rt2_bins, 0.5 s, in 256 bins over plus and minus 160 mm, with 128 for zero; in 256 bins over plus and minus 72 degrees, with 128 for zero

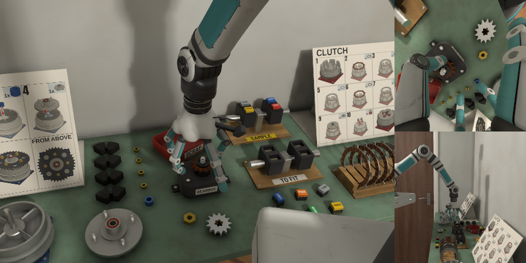R 469 333 123, -1 0 -100, -35 94 1, 81, tips 0 -55 147, 112 -37 129, 26 35 145, -27 38 147, -111 -36 131. Base. Camera -124 272 664, 79 8 -61, 13 -99 4

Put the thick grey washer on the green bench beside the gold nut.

0 150 118 123 128 128 104 173 128 141 119 128 128 128 124 123 121 133 122 119 128 128 128 128 128 128
